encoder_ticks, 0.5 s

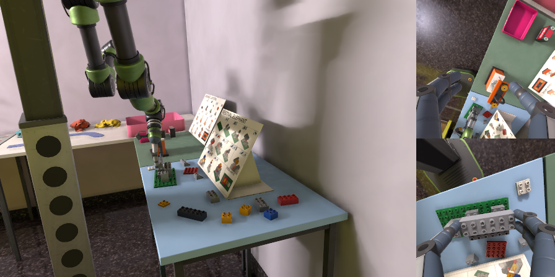R joints -61 21 53 -2 -112 -3, 288 152 79, 1 2 -100, 44 90 3, 90, tips 0 -51 145, 12 55 147, -12 57 147. L joints 66 13 113 35 -102 134, 325 613 363, 0 0 -100, 100 8 0, 84, tips 0 51 146, 12 -50 147, -12 -50 147. Torso joints 830. Base. Camera -111 -1032 492, 47 84 -26, 86 -50 -6
1350,2289,2647,2027,772,2018,90,0,-51,145,12,55,147,-12,57,147,2798,2198,3335,2450,891,3568,84,0,51,146,12,-50,147,-12,-50,147,830,0,0,2048

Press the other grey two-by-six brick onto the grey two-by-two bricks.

1356,2302,2598,2022,803,2007,75,0,-23,142,12,31,147,-12,32,147,2798,2198,3335,2450,891,3568,84,0,51,145,12,-50,147,-12,-50,147,830,0,0,2048
